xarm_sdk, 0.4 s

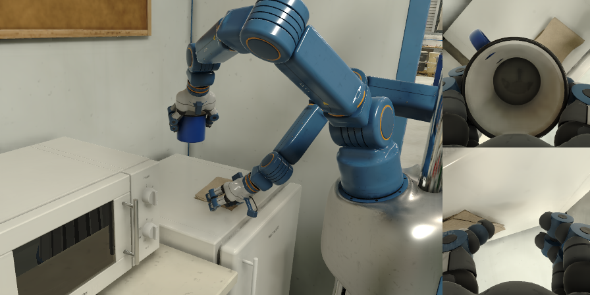R 334 398 898, 53 52 -67, -44 84 31, 50, tips 0 -37 116, 15 35 117, -15 35 118. L 358 491 1145, 50 0 -87, 0 -100 0, 72, tips 0 48 116, 15 -46 118, -15 -48 118. Camera -715 722 1426, 91 -27 -31, -27 -96 5
right.set_servo_cartesian([333.9, 397.7, 898.0, 155.1, 42.4, -169.9])
right.set_gripper_position(369)
right.move_thumb(0.0, -37.1, 115.7)
right.move_index(15.1, 35.4, 117.0)
right.move_middle(-14.9, 35.1, 117.5)
left.set_servo_cartesian([357.6, 491.0, 1144.8, -179.7, -29.9, -0.2])
left.set_gripper_position(537)
left.move_thumb(0.0, 47.9, 116.1)
left.move_index(15.2, -46.4, 117.6)
left.move_middle(-15.4, -47.7, 117.6)

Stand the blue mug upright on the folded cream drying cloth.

right.set_servo_cartesian([333.6, 398.2, 898.1, 155.0, 42.4, -169.9])
right.set_gripper_position(370)
right.move_thumb(0.0, -37.2, 115.7)
right.move_index(15.1, 35.0, 116.9)
right.move_middle(-14.9, 35.2, 117.4)
left.set_servo_cartesian([402.7, 422.0, 1103.4, -180.3, -30.2, -13.4])
left.set_gripper_position(426)
left.move_thumb(0.0, 30.5, 113.3)
left.move_index(15.4, -30.9, 115.6)
left.move_middle(-15.1, -31.0, 115.6)
